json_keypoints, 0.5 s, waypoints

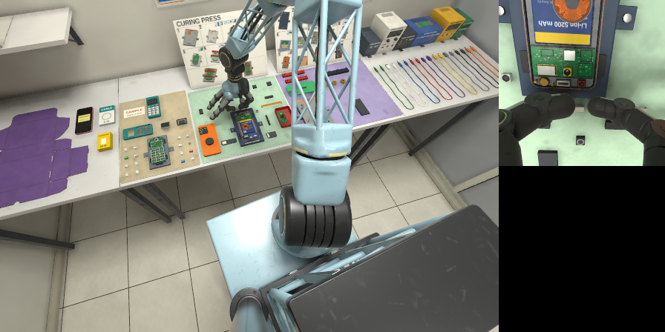R 678 -49 40, 0 1 -100, 13 99 1, 12, tips 0 -19 159, 30 122 159, 0 16 160, -30 124 157. Base. Camera -2 178 831, 42 -18 -89, -39 -92 0
{"arm": {"points": [677.8, -49.9, 160.0, 675.5, -64.7, 39.8, 679.6, -32.7, 40.1], "thumb": [0.0, -19.5, 159.1], "index": [30.3, 122.4, 159.1], "middle": [0.0, 16.1, 160.4], "ring": [-30.3, 124.3, 156.7]}, "base": [0.0, 0.0, 0.000]}

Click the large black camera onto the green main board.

{"arm": {"points": [769.6, -56.3, 150.8, 766.8, -72.0, 30.8, 770.8, -40.1, 30.8], "thumb": [0.0, -19.0, 158.8], "index": [30.3, 125.3, 156.3], "middle": [0.0, 16.3, 160.3], "ring": [-30.3, 123.9, 157.5]}, "base": [-0.2, 0.0, 0.000]}
